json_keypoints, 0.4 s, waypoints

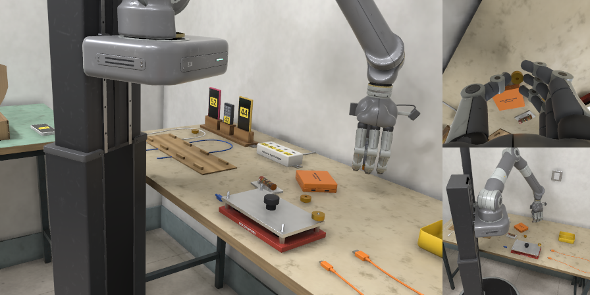R 471 379 92, 0 1 -100, 22 -98 0, 24, tips 0 -22 175, 30 18 177, 0 24 179, -30 17 177. Base. Camera 626 -799 458, -43 86 -30, 89 46 5
{"arm": {"points": [470.5, 378.4, 212.2, 466.0, 400.4, 92.3, 475.4, 357.8, 92.1], "thumb": [0.0, -22.4, 175.3], "index": [30.3, 17.7, 177.0], "middle": [0.0, 24.5, 178.6], "ring": [-30.3, 17.4, 177.1]}, "base": [0.0, 0.0, 0.000]}

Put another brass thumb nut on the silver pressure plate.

{"arm": {"points": [470.8, 378.3, 243.0, 467.5, 392.7, 123.1, 473.8, 364.4, 123.0], "thumb": [0.0, -17.5, 173.9], "index": [30.3, 17.2, 176.3], "middle": [0.0, 16.8, 176.2], "ring": [-30.3, 16.9, 176.4]}}
